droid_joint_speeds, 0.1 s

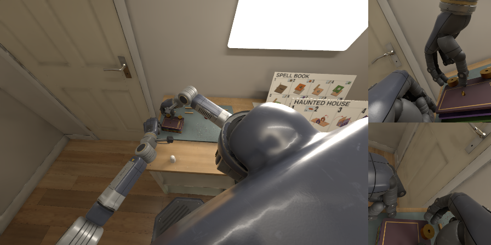R joints 74 49 -79 97 49 -63 4, 522 -304 70, 5 5 -100, 98 17 5, 39, tips 15 20 124, 24 74 125, 6 74 126, -10 40 66, -22 39 59. L joints -8 36 -66 71 -29 -32 80, 509 -231 54, 37 -49 -79, -75 35 -57, 0, tips 21 -44 80, 18 -46 124, 6 -43 74, -10 -40 66, -22 -39 60. Torso joints 572. Base. Head -41 52. Camera 90 -52 626, 46 -41 -79, -66 -75 0

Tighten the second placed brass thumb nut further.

[-0.03, 0.08, 0.08, 0.08, 0.05, -0.12, 0.06, 0.59, 0.000, 0.000, 0.000, 0.000, 0.000, 0.000, 0.000, 0.000, 0.000, 0.000, 0.000, 0.000, 0.000, 0.000, 0.000, 0.00, 0.00, 0.00, 0.00, 0.00, 0.00, 0.00, 1.00, 0.000, 0.000, 0.000, 0.000, 0.000, 0.000, 0.000, 0.000, 0.000, 0.000, 0.000, 0.000, 0.000, 0.000, 0.000, 0.000, 0.000, 0.000, 0.00, 0.00, 0.00]
